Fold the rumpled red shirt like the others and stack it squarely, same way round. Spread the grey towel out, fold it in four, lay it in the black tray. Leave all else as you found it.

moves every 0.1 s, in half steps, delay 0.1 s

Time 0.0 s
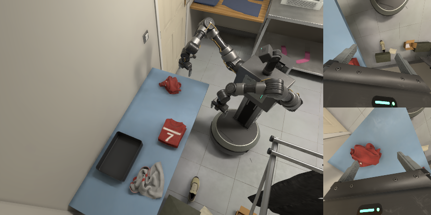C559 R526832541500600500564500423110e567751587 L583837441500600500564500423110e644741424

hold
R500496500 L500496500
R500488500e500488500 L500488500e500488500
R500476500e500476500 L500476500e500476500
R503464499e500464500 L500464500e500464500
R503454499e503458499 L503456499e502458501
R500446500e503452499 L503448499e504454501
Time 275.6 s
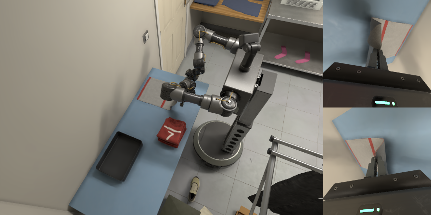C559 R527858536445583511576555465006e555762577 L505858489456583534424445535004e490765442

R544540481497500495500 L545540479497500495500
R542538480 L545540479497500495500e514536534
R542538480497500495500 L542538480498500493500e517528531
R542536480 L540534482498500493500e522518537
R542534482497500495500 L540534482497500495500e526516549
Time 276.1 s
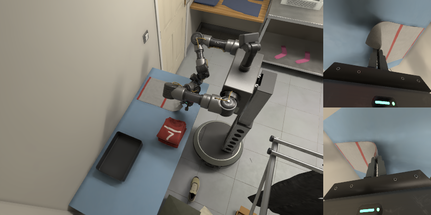C559 R538868531448585509578551464006e551772571 L516868484459585533422449536004e494774451

R537530483 L540530482497500495500e529516547
R539530485499500496500 L540528482497500495500
R537528483499498496500 L537526483
R535526482497500495500 L535526482497500495500
R535524484 L535524484
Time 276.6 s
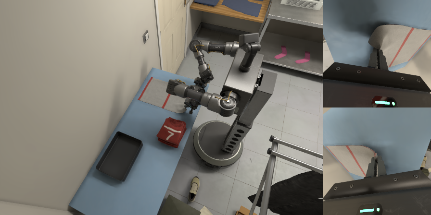C559 R548876527451587507580548464006e548781562 L526876479463587532420452536004e501780462

R532520485499500497500 L535520484497500495500e534518539
R532518485499500496500 L533518483e536518544
R530516487499500496500e492518460 L530516485497500495500e534516532
R529516489499500496500e489510450 L530516487e530522529
R525514489499500497500e489504444 L525514487497500497500
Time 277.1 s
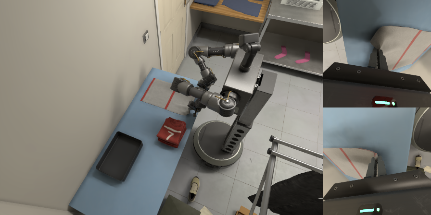C559 R556881523454589506581545463006e546787552 L534881475466589531419455537004e509786471

R522512490499500497500e492502447 L523512489497500497500
R520510490e496512461 L520510490499500497500
R520508492499500497500e501516473 L518508491499500497500e516522509
Re500512487 L512504496e510514501
R504502499 L505502497
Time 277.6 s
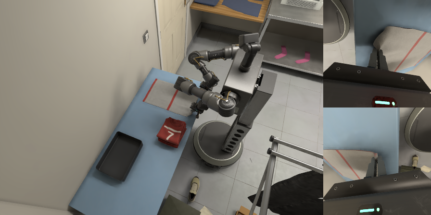C559 R561884520456590505582543462006e544790541 L540884473467590530418458538004e515791476

L501500498
hold
hold
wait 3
L503498499
hold
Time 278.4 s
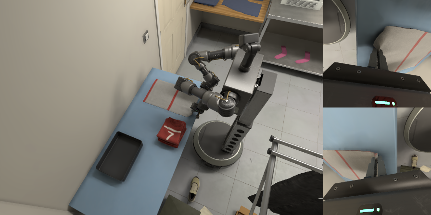C559 R562884520456590505582542462006e544791540 L540884473468590530418458538004e515792476

hold
hold
R504506501499502489500 L501504496493500489500
R504508499495502477500 L501508496487498481500
R499508497492500472500e548500659 L500508500487498477500
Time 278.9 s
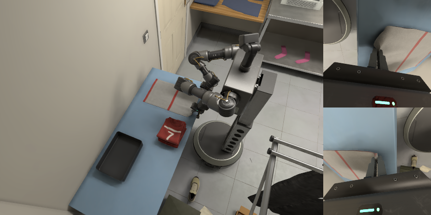C559 R562885520458591505583540462006e545790544 L541885472469591528417460538004e512791473

R501506498490500473500e553508633 L504508501487500475500e424504378
R506506500490500473500 L506506500487500475500e442516384
R507504498490500473500 L508504496485500474500
R504502495492500472500 L506504494485500474500
R505502497492500474504 L506502496487500475510
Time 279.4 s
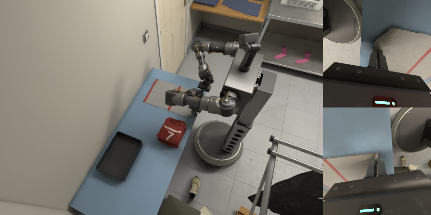C559 R563887520480598499590518459006e555790572 L541886472488598516411482541004e495792446

R505502497493500483500 L505502497491500482505
R507500498494500492508 L506500500497500491513
R509498497497500495500 L507498498499500496500
R509498497499500497508 L510498495499500497515
R508500494499500497500 L511500493499500497500
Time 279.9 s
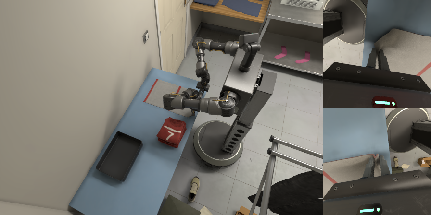C559 R564887519493600494591504459017e557789577 L542887472500599510409496542009e492791439

R510500495499500497509 L510500495499500497509
R510500495499500497500 L509500497499500497500
R510500495499500497508 L509500497499500497509
R508500496 L509500497499500497500
R505498497499500497500 L505498497499500497500
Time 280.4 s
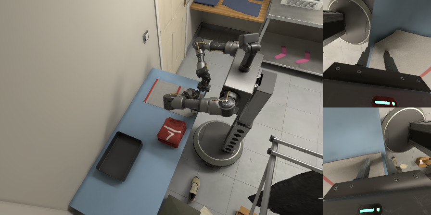C559 R567887518495600493591501459042e557789577 L545887470502600509409498542042e493792440

R503490499501500496500 L503490499
R499480502 L499480497498500499500
R499466502503500499500 L499466497496500501500
R499456502503500499500 L497456497
R499452504504500499500 L496452499497500501500
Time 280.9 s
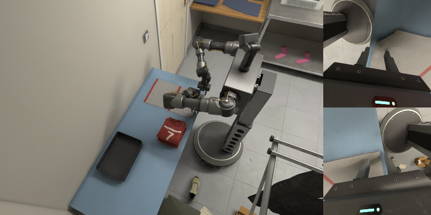C559 R567883518497600493591500459042e556786576 L545883470503600507409500542042e492789441

R497456503 L494456498497500503500
R490462505503500499500 L487462500495500503500
R482468511503500497500 L480468504
R471470518505500497500 L466472508496500501500
R460472520 L456472511e492456480
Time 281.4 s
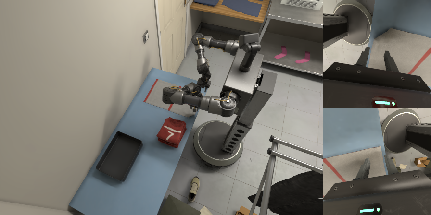C559 R566873519498600496591500459042e554775575 L543873470502600504409500542042e491778444

R452476524503500499500 L447474514497500501500
R446480529503500497500 L439478518497500501500
R444484530e505470510 L439486520496500501500
R442488529504500499500 L439490520496500501500
R443494527503500499500 L439494518
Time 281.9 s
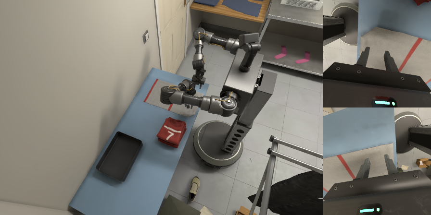C559 R553867526500600499591499458042e555767579 L530867473501600501409500542042e489768437

R443498525 L439498518
R443500527 L439500520500500500500
R442502529498500499500 L438500522499500497500
R440502529 L436500521e497490491
R437502530499500497500 L434502522e499488497
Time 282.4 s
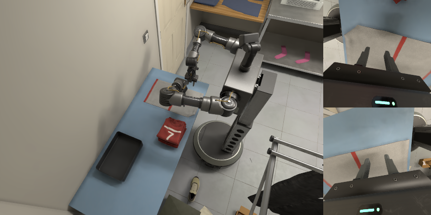C559 R539866533502600500591498458042e557764581 L514866478502600500409502542042e487766433

R435502531 L431502524500500500500
R433504530 L429502525
R430504532500500500500e488500479 L427504524499500497500
R428506533501500498500e482498473 L426508526
R424506534 L422508527
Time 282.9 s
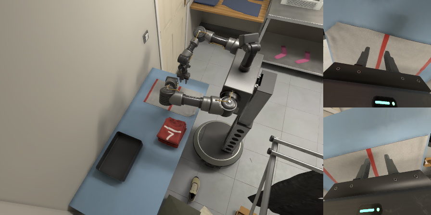C559 R522867541503600499591496459042e555765579 L496867484503600499409503542042e488765434

R424510534498500499500 L419508528500500500500
R421512535498500499500 L418510530
R425512534 L423512529500500500500
R451508522 L450508517
R480504508 L481502506500500500500
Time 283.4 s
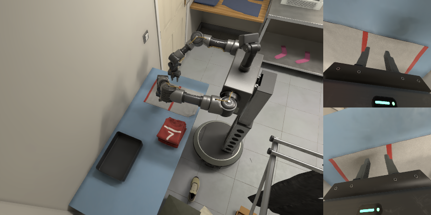C559 R502870549505600498591494459042e550768568 L476869492505600498409505542042e490769442

R497498501
R503496499500500500500
hold
hold
hold
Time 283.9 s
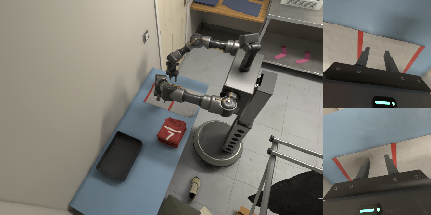C559 R500870550505600498591494459042e549769566 L474870492505600498409505542042e491769444

hold
B501500500
B508500500
B520500501
R495504503 B533500502
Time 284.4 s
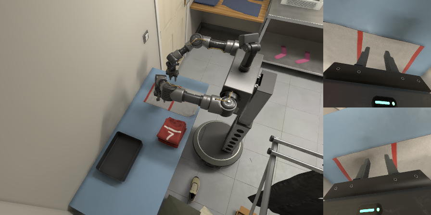C559 R499870551505600498591495459042e547769567 L473869493505600499409505542042e490769445

B543500503
B550500504
L497502501 B554500504
B551500504
B546500503
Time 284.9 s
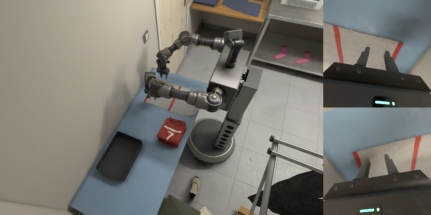C559 R476870560505600498591494460042e525770576 L450870502505600498409505541042e468769453

B536500502
B524500502
hold
hold
hold
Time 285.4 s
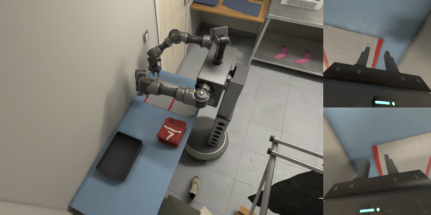C559 R459871566506600498592494461042e509770582 L434871508506600498409506540042e453769459

hold
hold
hold
hold
hold
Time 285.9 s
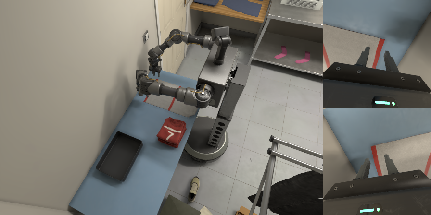C559 R460870566505600498592494460042e509770582 L435870507505600498409505540042e454769459

hold
R500508500 L500508500
R497520501 L497520503
R497532501499502497500 L495532503499502497500
R498538499 L495538503
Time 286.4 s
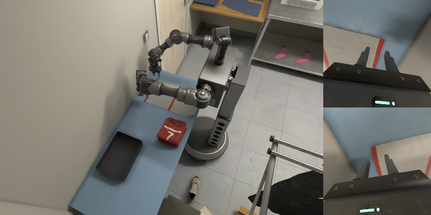C559 R460872566505600498592494460042e509771581 L435871507505600499409505540042e454771460

R500542500 L497542503
R499542502500502500500 L499544504498500499500
R497542501499502497500e501546479 L497544503499502497500
R497540501499502497497e499546477 L495540503499502497497
R497534501 L495534503
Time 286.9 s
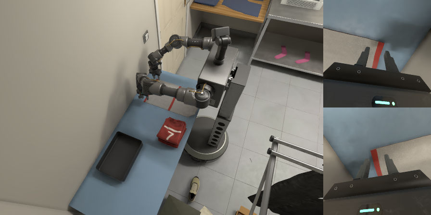C559 R460882566507600497591492459042e508780577 L434882508507600497409508541042e457779465

R498524499 L497526501
R500514500 L500514500
hold
hold
hold
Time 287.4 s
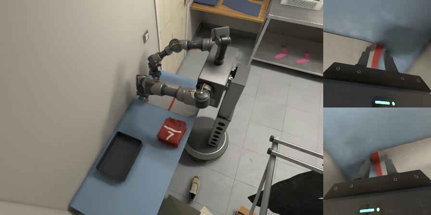C559 R460887566508600497591492459039e508786574 L433888508508600497409508542039e459784468

hold
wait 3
L499500502498500499500
hold
hold
L500500500
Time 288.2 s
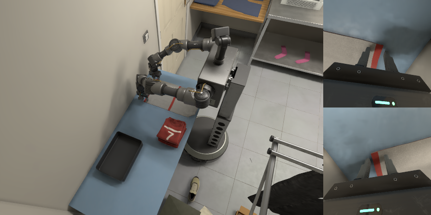C559 R459887566508600497591492459039e508786574 L433888509508600496409509541039e459784469

hold
hold
R501502498
R503504499 L500504500
R503506499 L500506500
R502506501 L500506500
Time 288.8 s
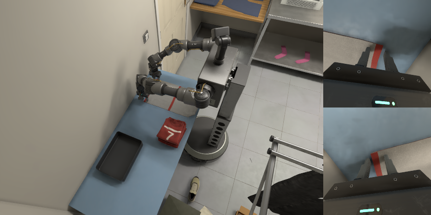C559 R460888566507600497591492459039e508786574 L433888509508600496409509542039e460785469

R503506499500500500496 L503506499500500500496
R503508499 L503506499
R505506497500500500491 L505506497500500500491
R505504497
R505504497500500500493 L505502497500500500493
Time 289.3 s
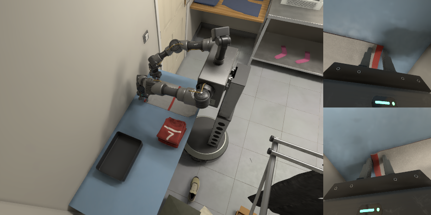C559 R460889566507600497591492459030e508787574 L434889509508600496409509542030e460786469

R505504497 L505504497
R504506499500500500496 L503506499500500500496
R504506499 L504506499
R504506499500500500495 L504506499500500500494
R505506497 L505506497
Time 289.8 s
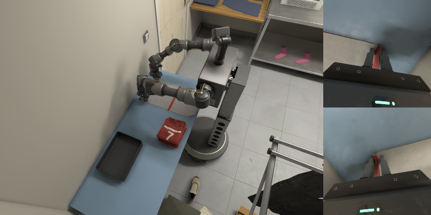C559 R462889565508600497591492459014e508787575 L435889508508600496409509542014e459786468

R504506499500500500496 L503506499500500500496
R505506497 L505506497
R504506499500500500497 L503508499500500500497
R505506497 L505506497
R504506499
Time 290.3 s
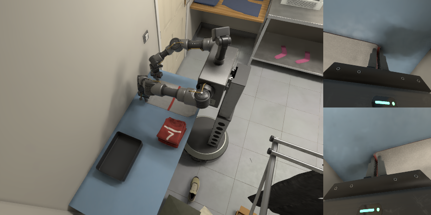C559 R463889565507600497591492459006e509786576 L436889508508600496409509542005e459785467

R505506497 L505506497
hold
R504506499499500497490
hold
R502506501500502500500
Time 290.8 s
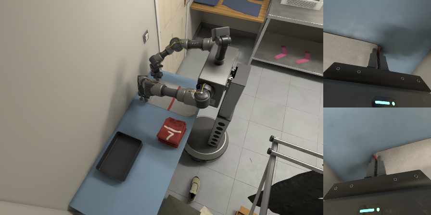C559 R463889564508600496591491459004e509786577 L436889507508600496409509542005e458785466

R502508501 L503508499500500500500
hold
L503506499
hold
hold
R499504502502500501500 L498504499501500503500
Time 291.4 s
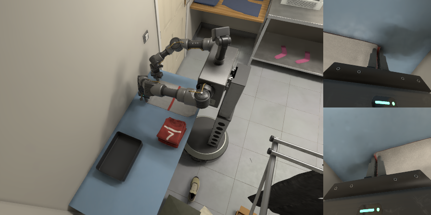C559 R463889564507600496590492458004e509786577 L437889507507600496409508541005e458785466

R497502503503500503500 L496502501503500505500
R492500504504500508500 L492500504504500508500
R490498505503500509500 L488498504503500509500
R487494506504500512500 L485494506505500510500
R485492508506500513500 L485492506506502513500
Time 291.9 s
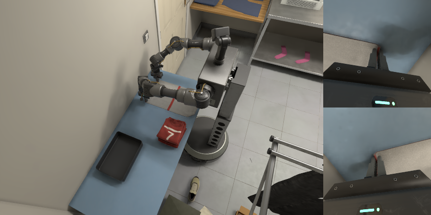C559 R462889565502600499591497458004e510785579 L435889508502600499409502542005e457784464

R482490509508500513500 L483490507506500515500
R480488510508500515500 L481488506508500515500
R477486511507500517500 L478486510508500515500
R475486513507500517500 L475486513509500518500
R475484511509500518500 L475484513509500518500
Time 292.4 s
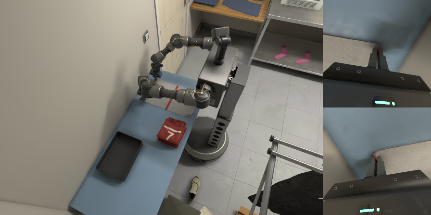C559 R457886567490599505590511459004e511783583 L430886510490599505410489542005e455781459

R475482511508500520500 L475482511509500518500
R479474508509500518500 L480474510507500517500
R484468510508500515500 L483468507508500515500
R485456506506500515500 L487458506506500513500
R487448506504500512500 L487448506506500513500
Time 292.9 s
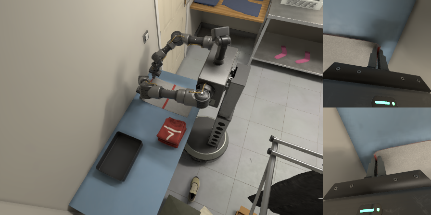C559 R452880570476596512588527460004e512779587 L425880512476596511413473540005e453778456

R487442506506500513500e504456514 L489442507504500512500e493456489
R492442504505500510500e504454512 L491440503504500512500e492452487
R495444503504500508500 L495444503504500508500
R497446501503500505500 L497446501503500505500
R500450500503500505500 L500450500501500503500
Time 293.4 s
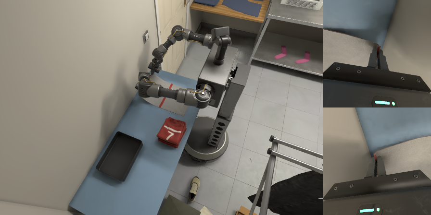C559 R449865571468594515585535461004e513769591 L423865513467593515415464539005e451768452

R500454500 L500454500
R501456498 L503456499
R503458499 L503458499
R504460499 L505460497
R504464499 L505464497
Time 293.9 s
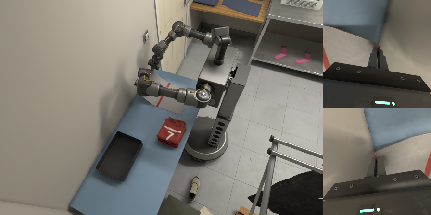C559 R450854571466593516584537461004e515761593 L423854513466593516416463539005e451760449

R505468497 L505468497
R503472497e503474499 L504472499e503474499
R503478497 L503476499
R503482499 L503482499
R503490499 L503490499
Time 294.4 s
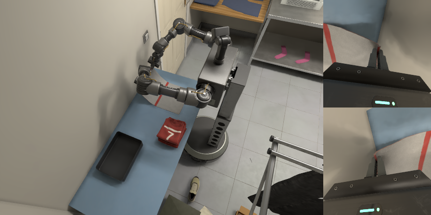C559 R451847570467593516585537461004e516755594 L424847513466593516416463539005e451754448

hold
hold
R500500500
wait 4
R507498498 L506498496
R515496494 L513496492
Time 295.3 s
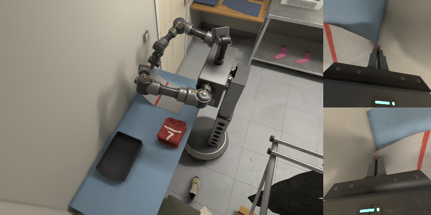C559 R451846570467593516585537461004e516754594 L424846513466593516416463539005e451753448

R520492492 L520492490
R523492489 L525492489
R527492488 L527494488
R532494487 L530494487
R534494486 L532494485
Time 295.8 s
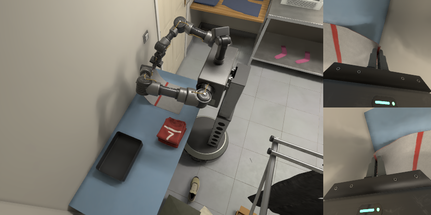C559 R456845568466593516584537461004e517752596 L429845510466593516416463539005e451752445

R537496483 L537496483
R540498482 L540498482
R540498480499500502500 L542498480
R545500479e505490504 L545500479502500501500e501490492
R547502478e502492501 L547502478
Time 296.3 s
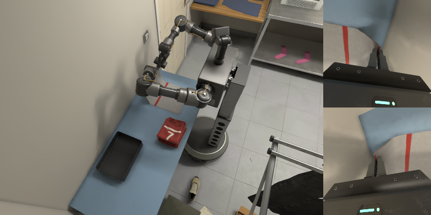C559 R465844563466593515584537461004e519751597 L439844506466593516416463539005e451750443

R550504476497498501500e502496501 L550504476
R551506475 L552506475501500498500
R552506477 L552506475503502499500
R552508475 L551508475
R552510475498500499500 L551510475
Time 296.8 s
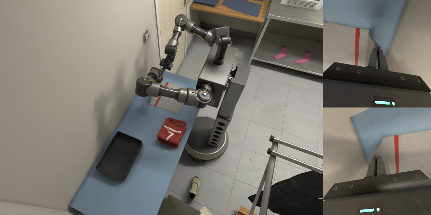C559 R478845558465593514584538461004e519750598 L451845500466593518416462539005e451749441

R551514475 L552514475501500498500
R550520476497498501500 L554520478501500496500
R550526476497498501500 L552528477
R551532475 L550532476501502498500e501524523
R551536475498500499500 L550534476503502499500e501524523
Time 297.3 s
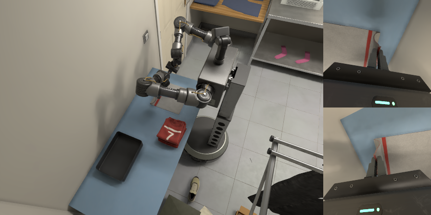C559 R491849551465593511584537461004e517753595 L464849494468593519415463539005e451752444

R550536476e479526468 L551536475e501530528
R550538476498500499500e476518458 L550538476501500498500e504536533
R548536476498498499500e475510449 L549538478501502496500e503538535
R545536477498498499500e476520452 L547536478e507538536
R545536479498500499500e480530460 L545536477501500498500
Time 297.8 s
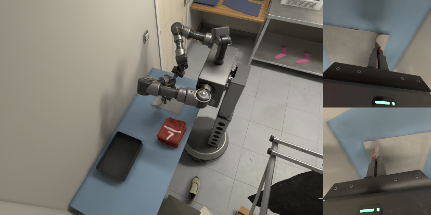C559 R503858545465593510585536461004e511759586 L477858488470593520415464539005e451760451

R542536480496500499500e483538463 L542536480499500496500
R540538480e483546461 L540538482
R540540482498498499500e484548459 L540540480
R537534483498498499500e488542460 L537534483501502498500
R537536483e489548463 L537536483e518540540
